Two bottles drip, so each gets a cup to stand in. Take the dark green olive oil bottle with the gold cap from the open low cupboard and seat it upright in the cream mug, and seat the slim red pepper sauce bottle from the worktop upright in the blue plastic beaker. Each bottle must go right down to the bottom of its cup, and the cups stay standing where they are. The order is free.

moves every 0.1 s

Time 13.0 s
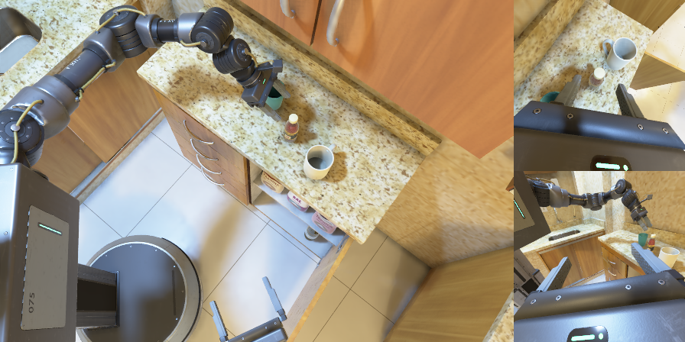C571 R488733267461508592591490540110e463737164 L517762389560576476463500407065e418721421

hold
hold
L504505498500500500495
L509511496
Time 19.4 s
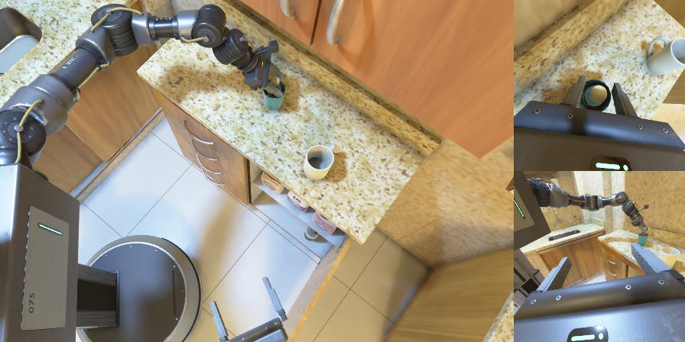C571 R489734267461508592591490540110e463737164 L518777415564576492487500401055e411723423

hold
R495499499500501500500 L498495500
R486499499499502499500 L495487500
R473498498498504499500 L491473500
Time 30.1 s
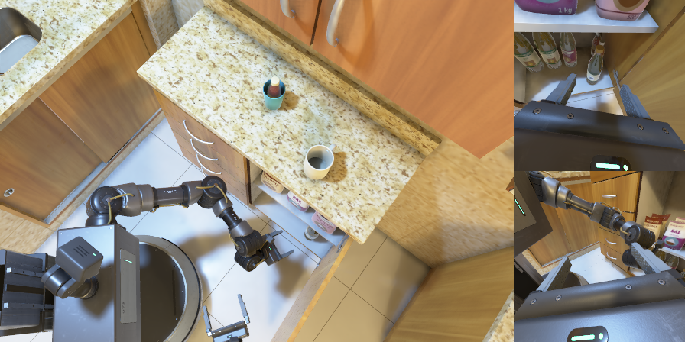C571 R469867265471514595595490530110e450878153 L529931324572558538547500412080e456877362

R500525500e500524500 L500525500e499525500
R500525500e500524500 L500525500e500524499
R500525500e500524500 L500525500e500524499
R500524500e500524501 L500524500e500525499
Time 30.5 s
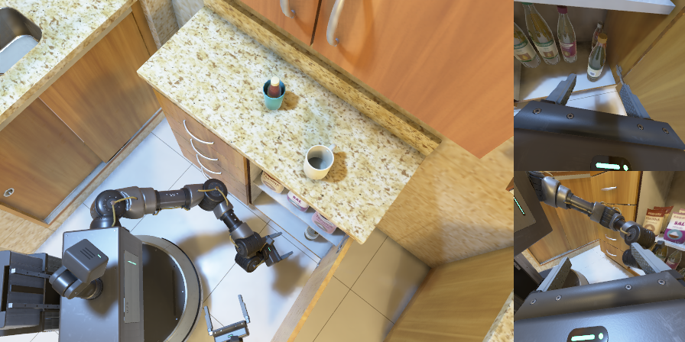C571 R469876265471514595595490530110e450887153 L529939324572558538547500412080e456887362

R500525500e500525501 L500525500e500525500
R500524500e501524501 L500524500e499526500
R500526500e500525500 L500526500e500525500
R500524500e500524500 L500524500e500525500
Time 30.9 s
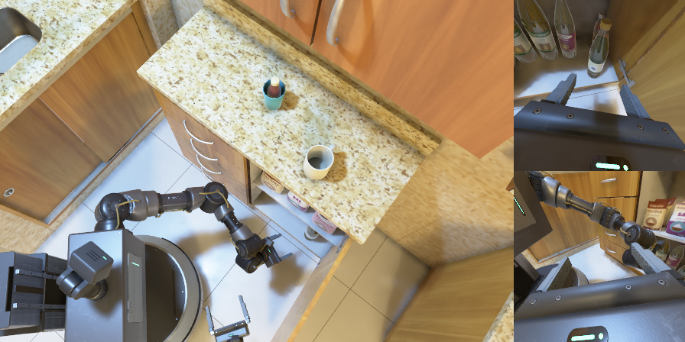C571 R469886265471514595595490530110e450897153 L530949324572558538547500412080e456897362

R499525500e500525500 L500525500e500525499
R499524500e500525501 L500524500e500525500
R500524500e500524501 L499524500e500525500
R500523500e501523501 L500523500e499525500
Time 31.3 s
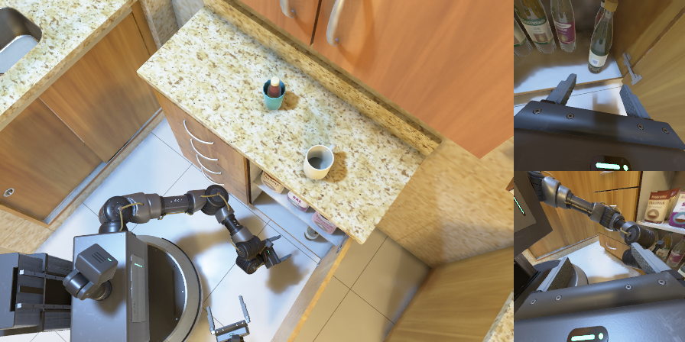C571 R469895265472514595595490530110e450907153 L529959324572558538547500412080e456906362

R500520500e502522500 L500520501e499525500
R500517500e502521501 L500517501e499525500
R500513500e502516501 L500513500e499519499
R500509501 L500509500e498511499
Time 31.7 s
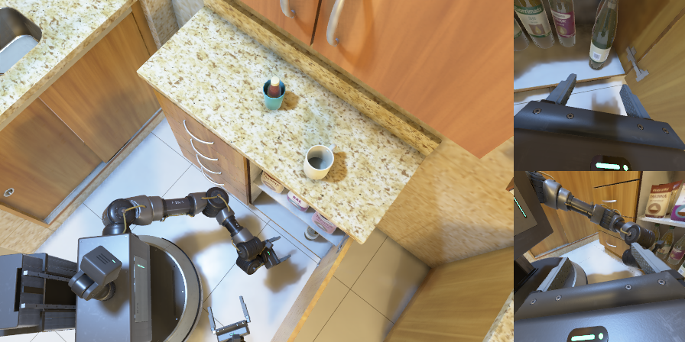C571 R469903265471514595595490530110e451915153 L529966324572558538547500412080e456916362

hold
R500502500
hold
hold
hold
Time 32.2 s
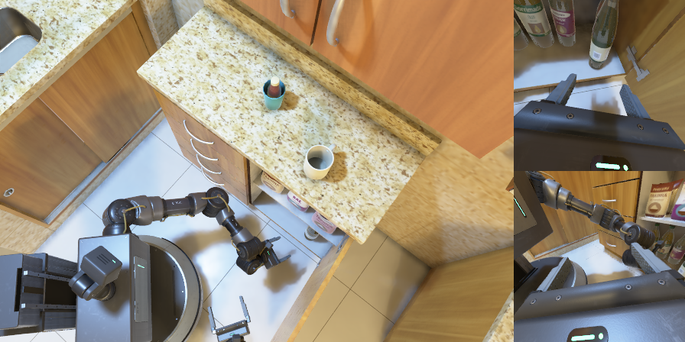C571 R469903265472514595595490530110e450916153 L529967324572558538547500412080e456916362

L505502503501500499500
L511503507501500498500
L521505513502501496500
L527507517503501495500
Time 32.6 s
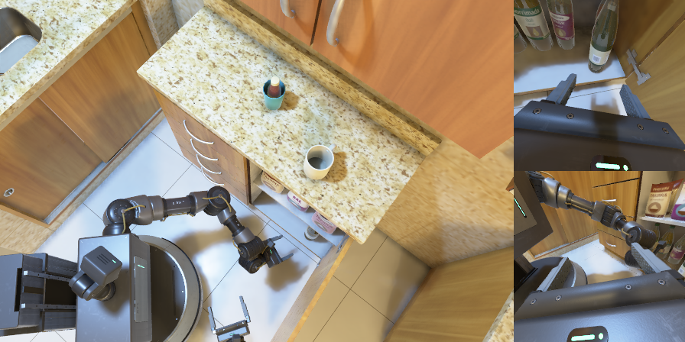C571 R469903265472514595595490530110e450916153 L533968327574555539547500412080e458911362

L532508520504501494500
L531508519503502494500
L526505517502502494500
L518503511501502496500
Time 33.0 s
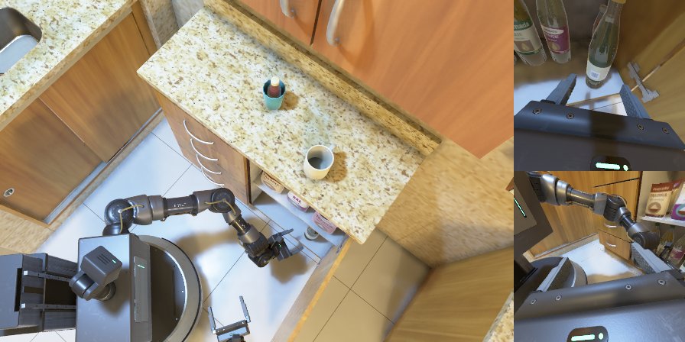C571 R469903265472514595595490530110e450916153 L545970334579547540545500411080e463902360

L509502505501501498500
hold
hold
hold
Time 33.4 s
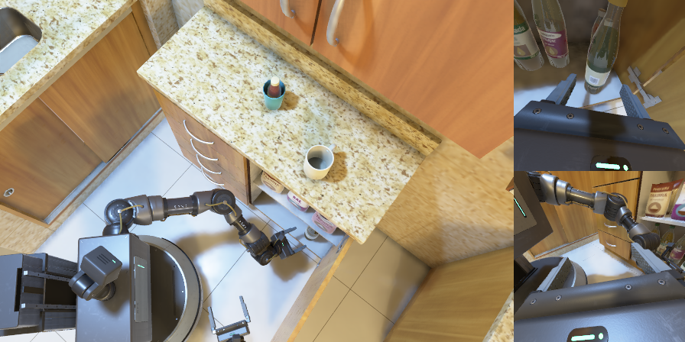C571 R469903265472514595595490530110e450916153 L548971335580545540544500410080e463901359

hold
hold
L499501500
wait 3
L506501503
